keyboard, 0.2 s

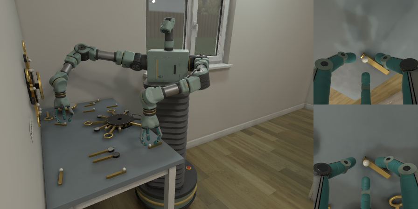R -574 521 1119, 0 100 0, -99 0 10, 42, tips 0 -29 147, 25 14 147, -25 14 147. L -32 522 869, 0 100 0, -25 0 97, 41, tips 0 28 147, 25 -14 147, -25 -14 146. Base. Camera 1404, 0 35 94, 100 -1 0

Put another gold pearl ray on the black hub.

R> f9 s1 x8 thumb 0 5 0 index -5 -2 0 middle 4 -2 -1 L> f8 s1 x8 thumb 0 -6 0 index -4 2 0 middle 3 2 0
